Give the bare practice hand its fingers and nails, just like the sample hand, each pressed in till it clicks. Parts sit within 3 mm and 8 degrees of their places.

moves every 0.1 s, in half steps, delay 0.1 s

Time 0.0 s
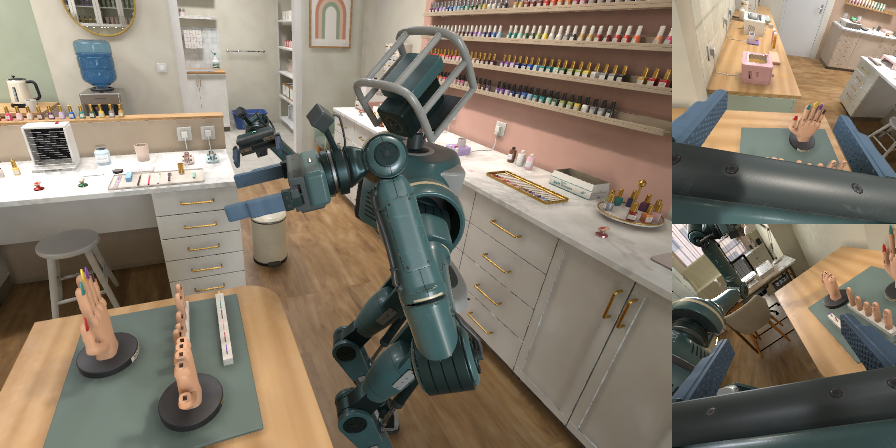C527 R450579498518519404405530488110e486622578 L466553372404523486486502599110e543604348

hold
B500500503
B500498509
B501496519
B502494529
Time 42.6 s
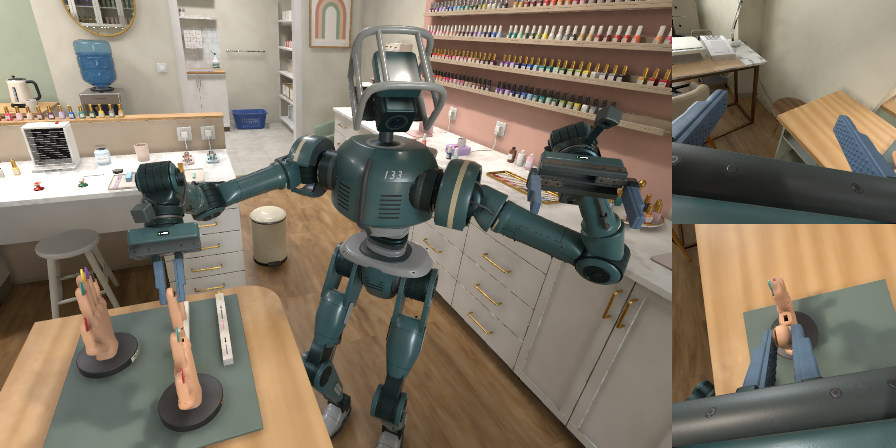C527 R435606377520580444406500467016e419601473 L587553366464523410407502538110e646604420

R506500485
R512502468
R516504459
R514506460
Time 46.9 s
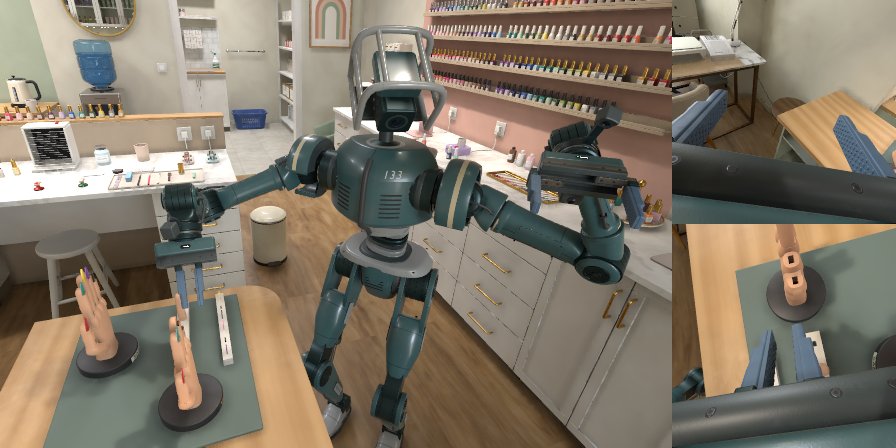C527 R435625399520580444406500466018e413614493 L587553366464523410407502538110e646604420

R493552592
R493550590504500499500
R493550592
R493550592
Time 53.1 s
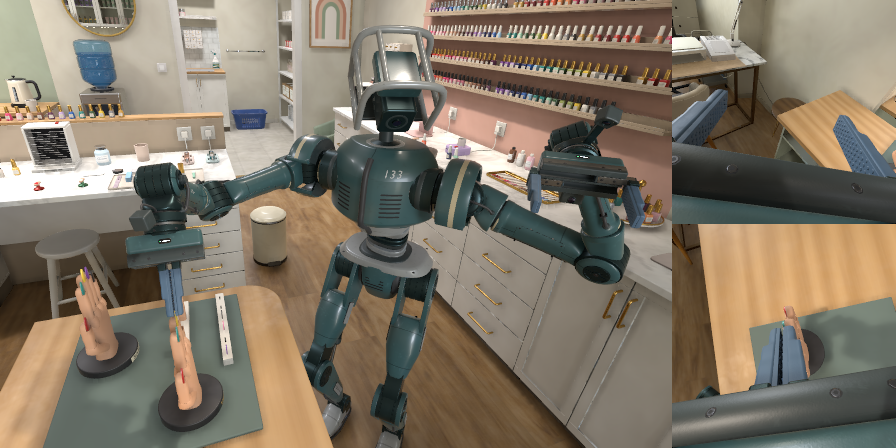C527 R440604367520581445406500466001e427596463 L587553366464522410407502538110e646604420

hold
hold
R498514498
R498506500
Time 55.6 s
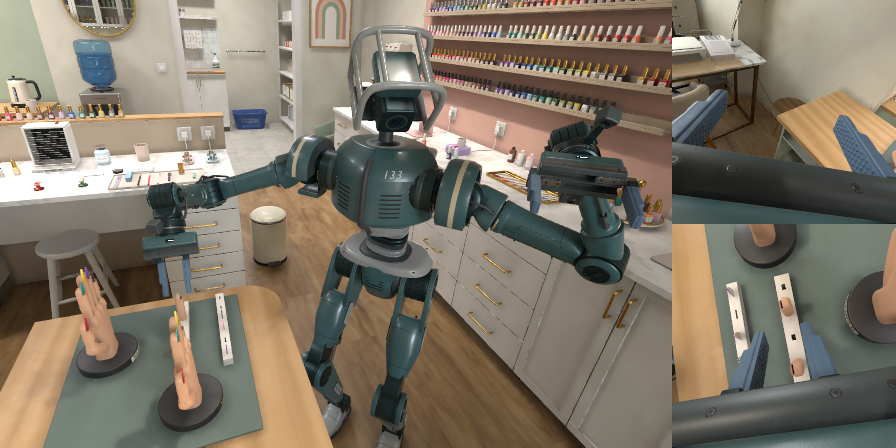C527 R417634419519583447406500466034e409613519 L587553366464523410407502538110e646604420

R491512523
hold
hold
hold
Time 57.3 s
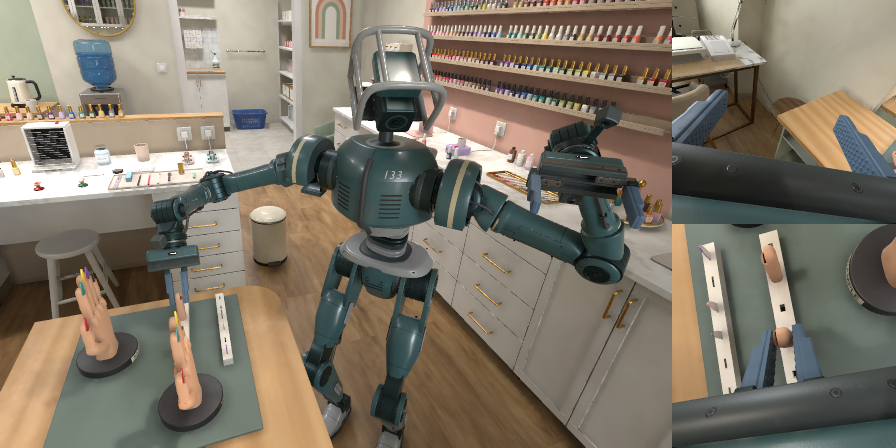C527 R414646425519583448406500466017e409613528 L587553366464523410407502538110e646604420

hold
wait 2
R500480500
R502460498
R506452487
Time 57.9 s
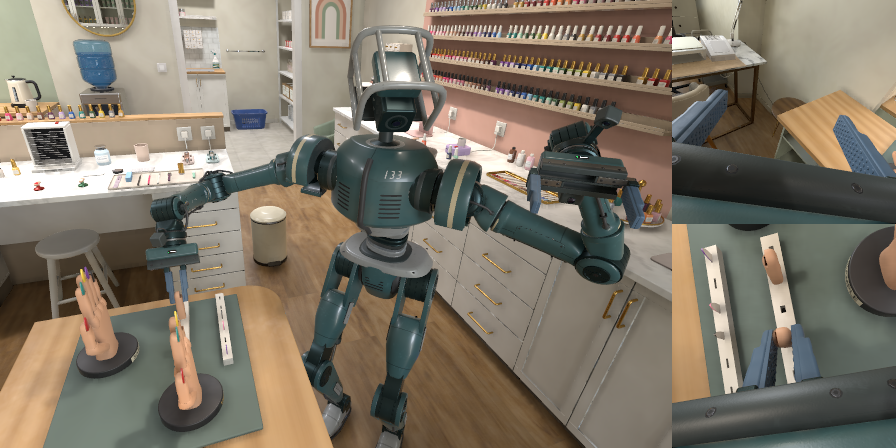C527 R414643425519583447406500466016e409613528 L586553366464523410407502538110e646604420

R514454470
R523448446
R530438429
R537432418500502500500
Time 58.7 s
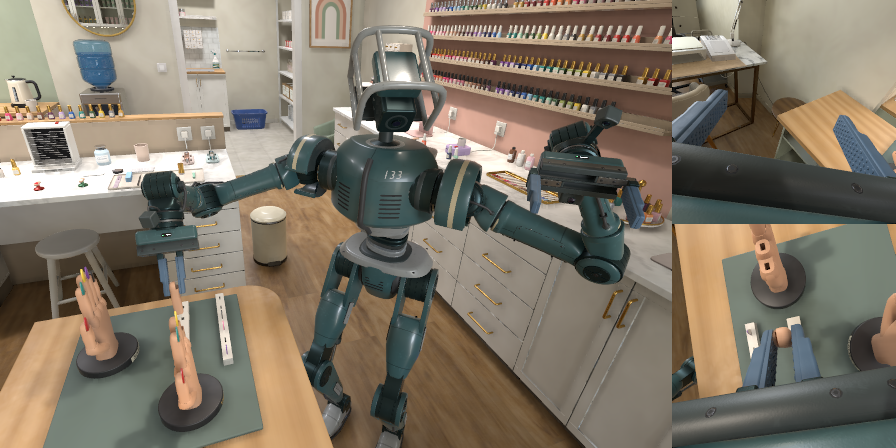C527 R426618399519583448406500466016e411610495 L587553366464523410407502538110e646604420

R537450416
R531464431
R521478451
R511490476
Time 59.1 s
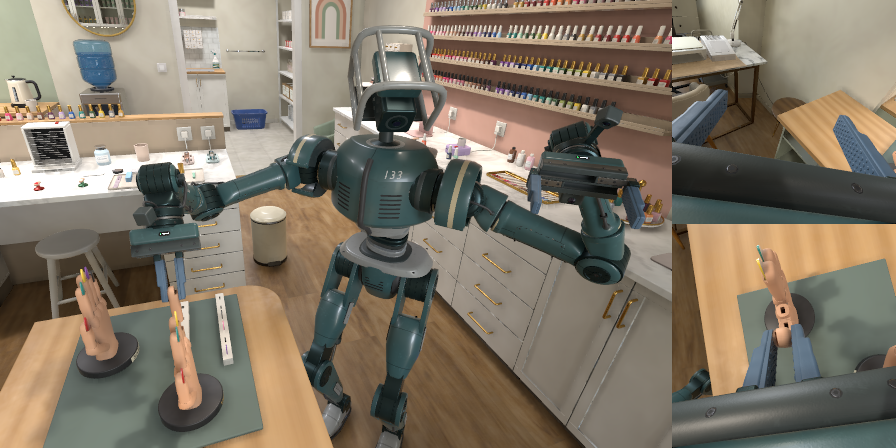C527 R433609383518583448406500466016e417603477 L587554366464523410407502538110e646604420

hold
R500502500
hold
hold
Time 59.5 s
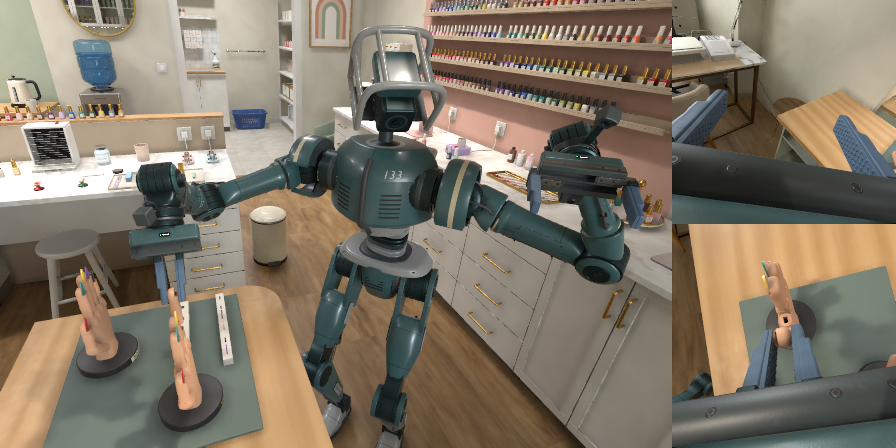C527 R434608381518583447406500467016e419602474 L587553366464523410407502538110e646604420

R500500500
R505500489
R512502468500500498500
R516506459
R513514466
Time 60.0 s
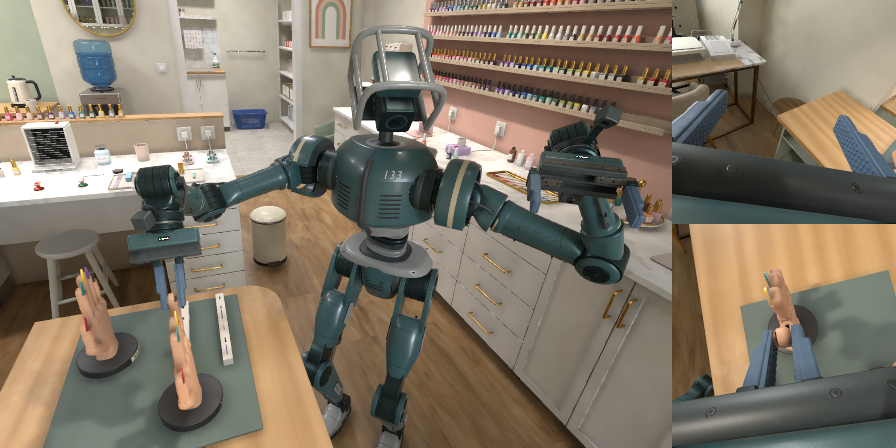C527 R435609377519583448406501467016e420601471 L587553366464523410407502538110e646604420

R507518481
R501518492
R500516498
R500516500
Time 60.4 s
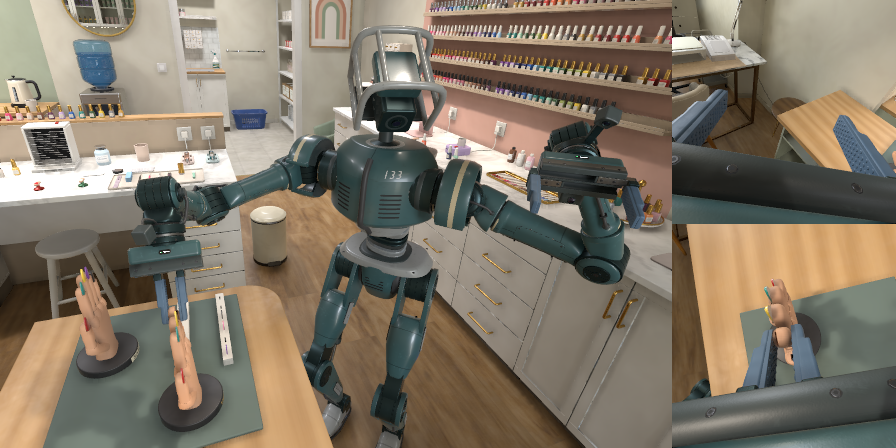C527 R437612373519583447406501467016e423602468 L587553366464523410407502538110e646604420

R500520500
R500526498
R500524500
R500532500
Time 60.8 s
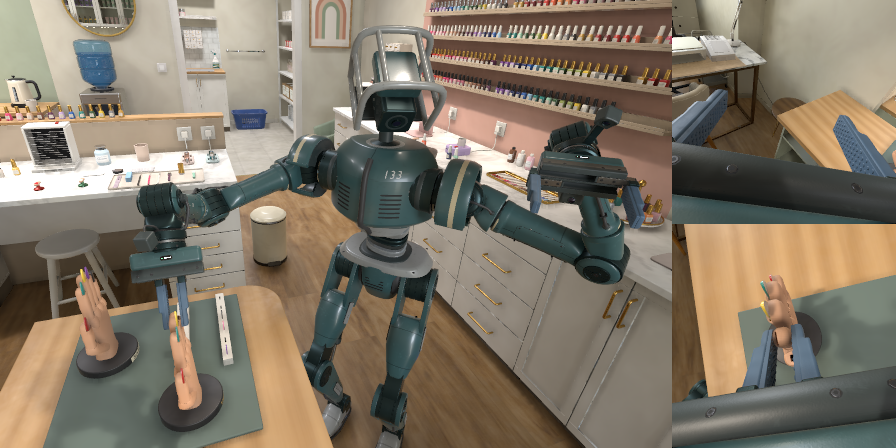C527 R437615373519582447406500467016e423603469 L587553366464523410407502538110e646604420

R500540500
R498546498
R498548498
R498548498
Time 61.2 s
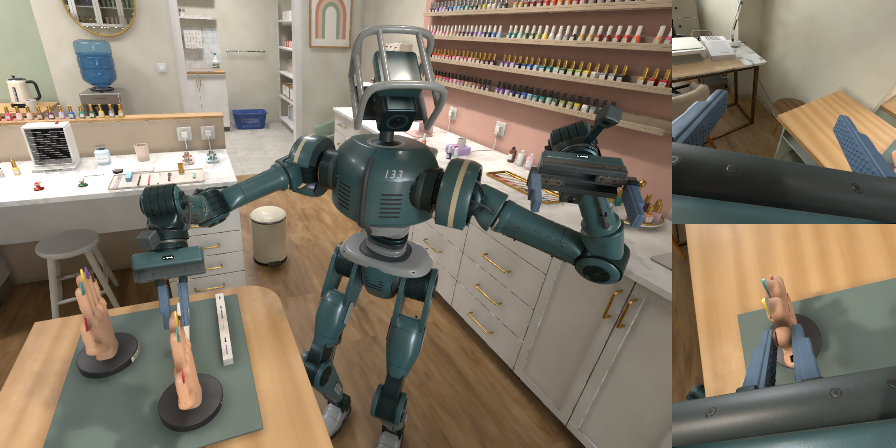C527 R437615373519581444406499467016e422605470 L587553366464522410407502538110e646604420

hold
hold
R498528498
R498512498
R498504500
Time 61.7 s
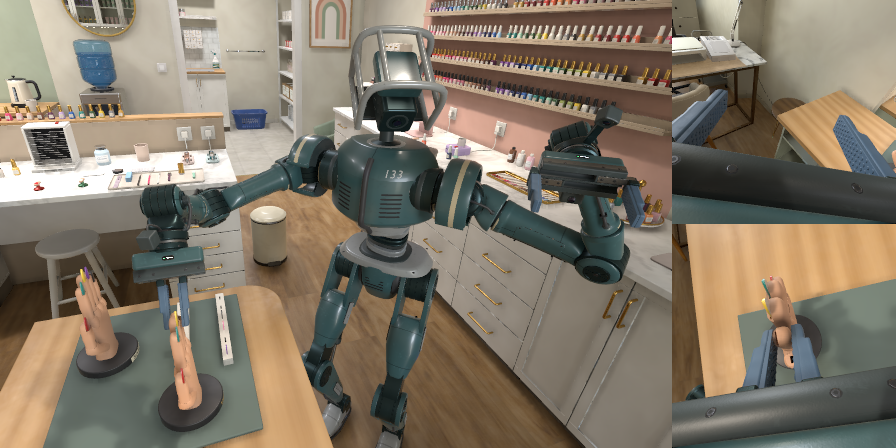C527 R437615373519581444406499466016e422605470 L587553366464522410407502538110e646604420

R498498500
R498496498
hold
hold
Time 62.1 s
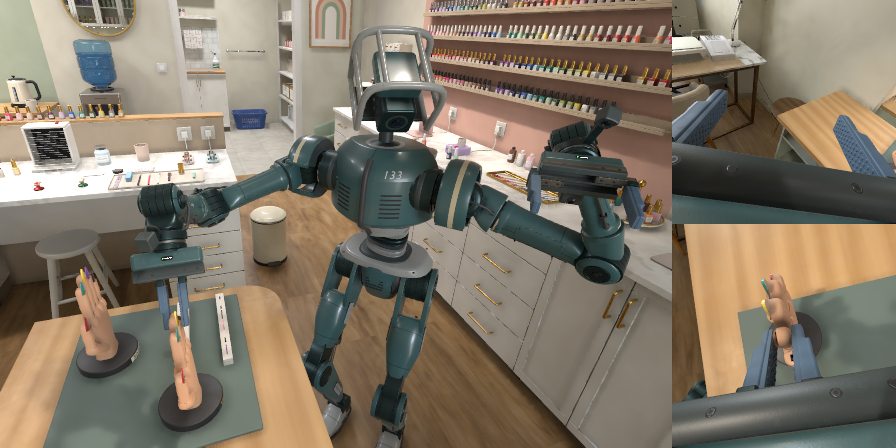C527 R437615373519582447406500466016e422604469 L587553366464523410407502538110e646604420

hold
R498496500502500500518
hold
hold
hold
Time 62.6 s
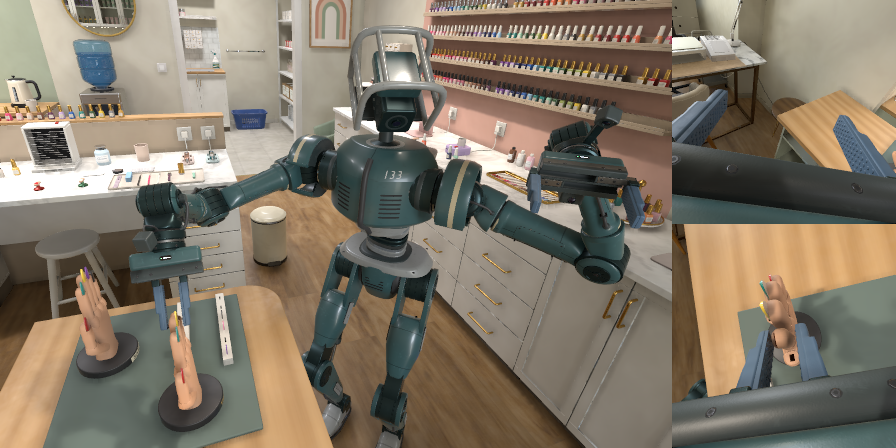C527 R436615373519583447406501466029e423603469 L587553366464523410407502538110e646604420

hold
hold
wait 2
R497498519
R493498539498500500500
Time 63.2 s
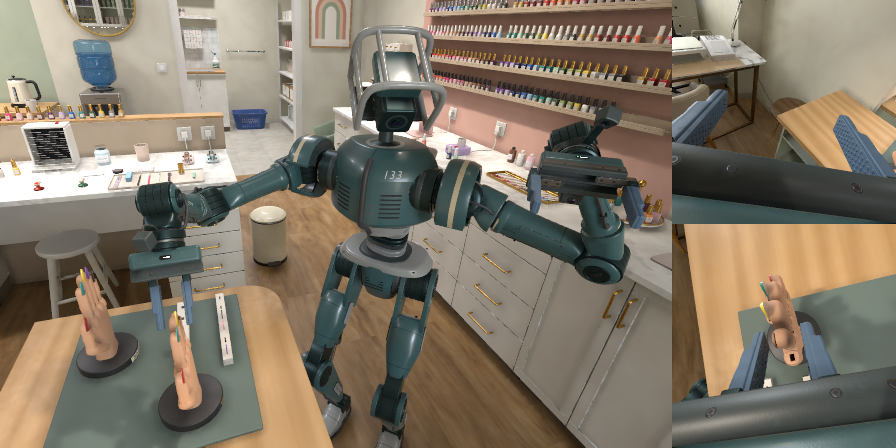C527 R437615373519583448406501466034e423603469 L587553366464523410407502538110e646604420

R495512553
R506534558498500498484
R516560554498500498500e482554559
R523576549498500498500
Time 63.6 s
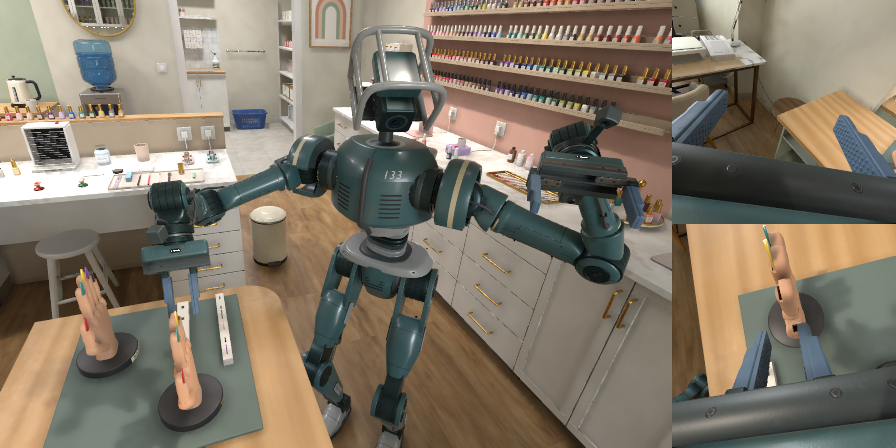C527 R437619384519582446406500467024e417608478 L587553366464523410407502538110e646604420

R528584542498498498500
R530584538496498499500
R531584534
R531576530498500500500
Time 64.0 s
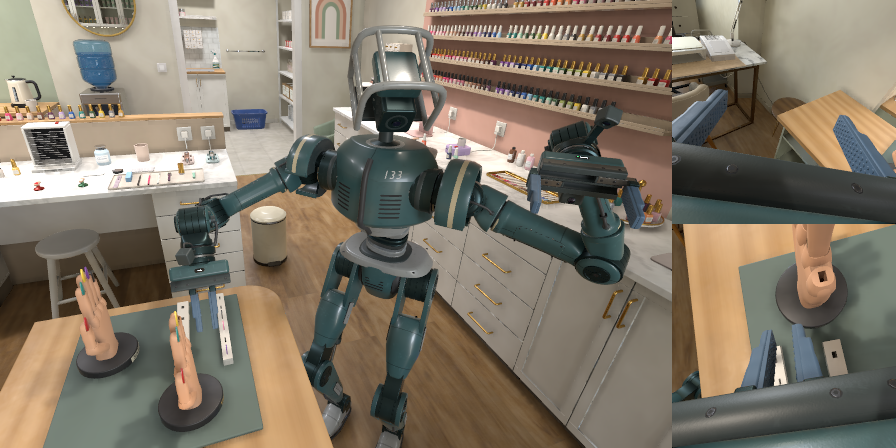C527 R443637393521580444406500466018e416619491 L587553366464523410407502538110e646604420

R526558527
R520538523
R510518513
R503506504
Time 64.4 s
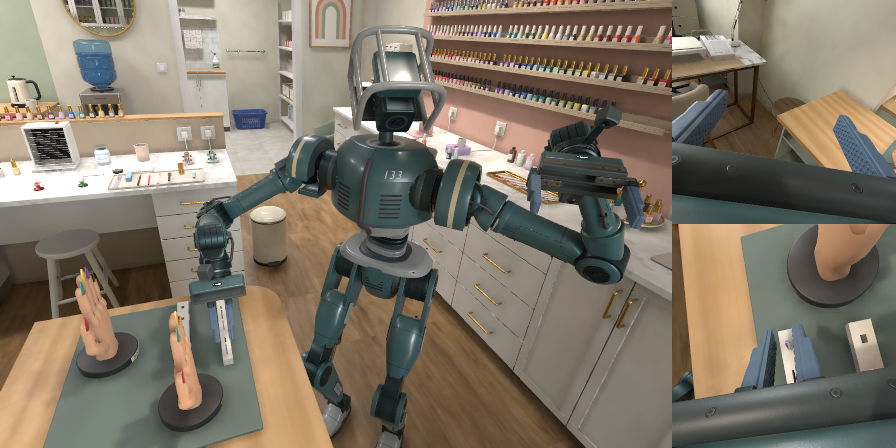C527 R448648399520580444406500466018e416625498 L587553366464523410407502538110e646604420

hold
hold
R500518500
R500532498
R500528498
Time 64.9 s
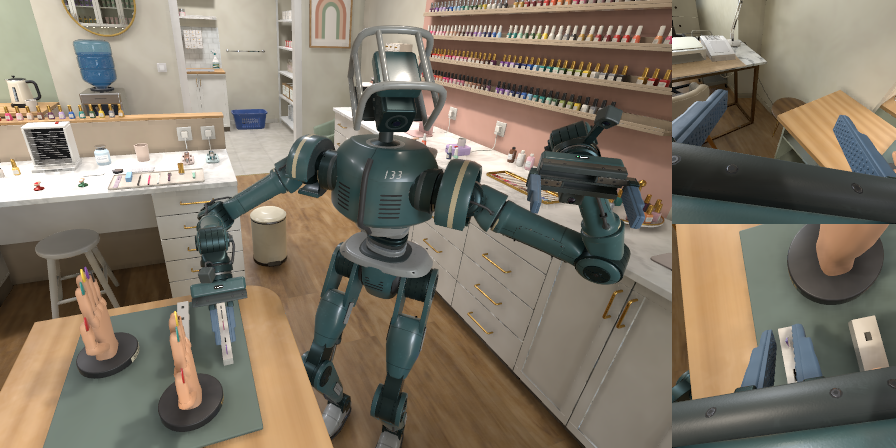C527 R448650399520580444406500466018e416626499 L587553366464523410407502538110e646604420

R500512500
R500504500
hold
R500500500500500500482
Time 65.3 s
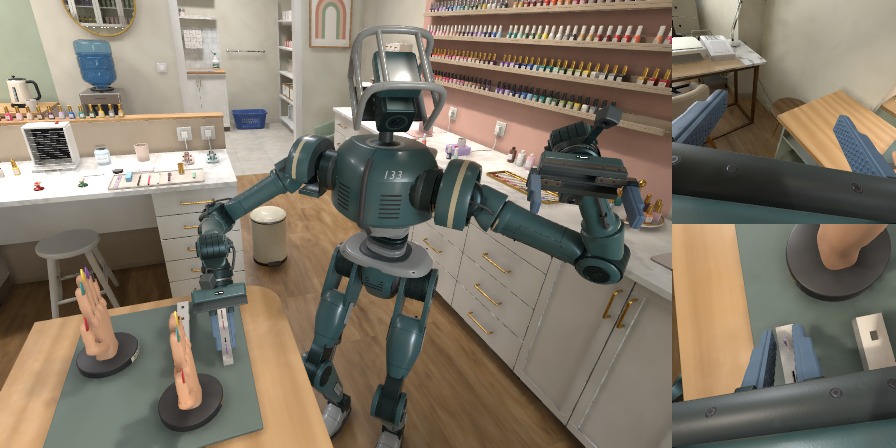C527 R448653399521580444406500466018e417627500 L587553366464523410407502538110e646604420

hold
hold
hold
hold
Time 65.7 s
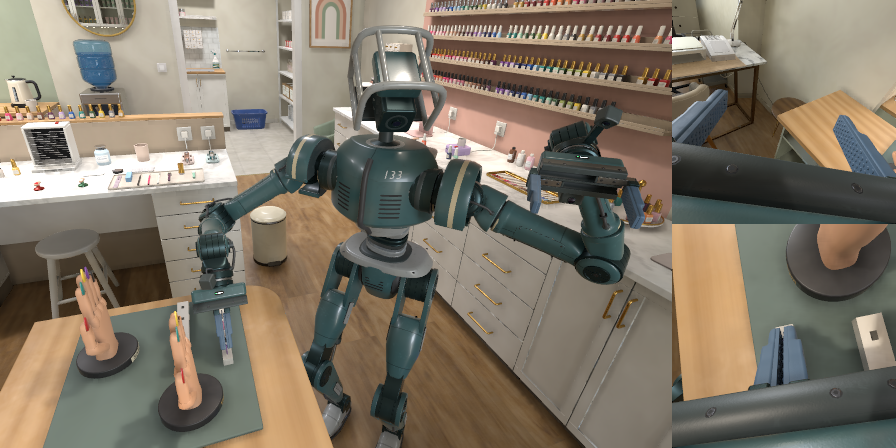C527 R448653399521580444406500466002e417627500 L587553366464523410407502538110e646604420

hold
R500474500
R498446498
R492418489
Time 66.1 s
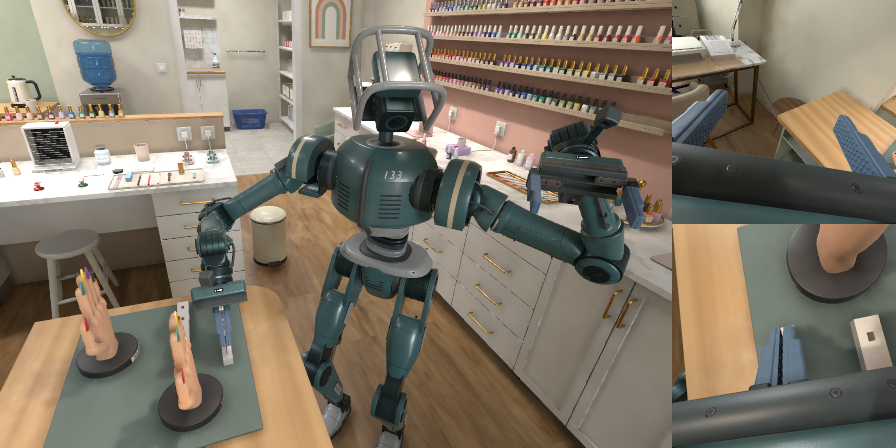C527 R448649398521580444406500466001e417627499 L586553366464523410407502538110e646604420

R485402480
R480396473
R477396467
R475396463
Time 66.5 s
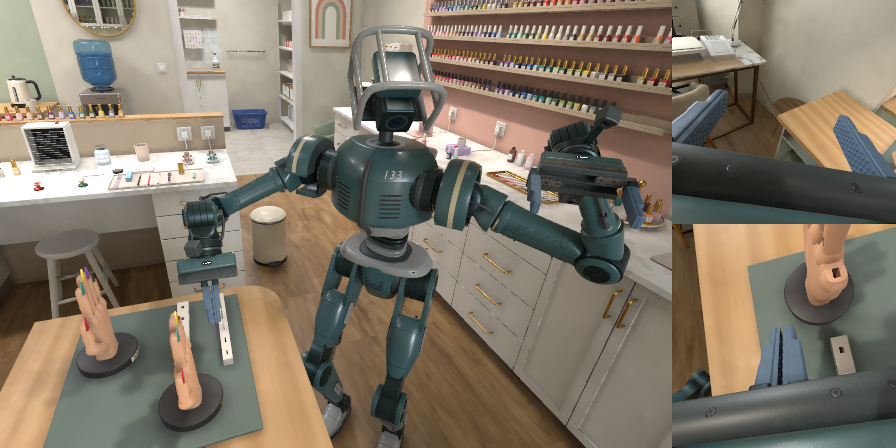C527 R444629394521580444406500466001e415619492 L587553366464523410407502538110e646604420

R473398464
R472404462
R472410460
R477432465
